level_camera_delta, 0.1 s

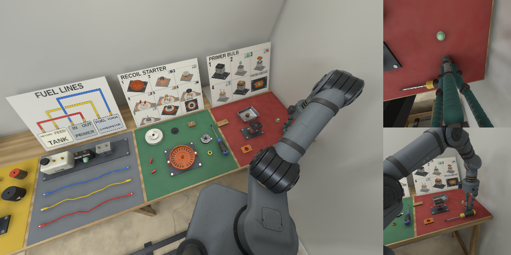R 541 755 470, 0 100 0, 65 0 76, 21. Camera 772, 0 84 54, 100 0 0

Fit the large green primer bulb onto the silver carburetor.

R500491500500500500498
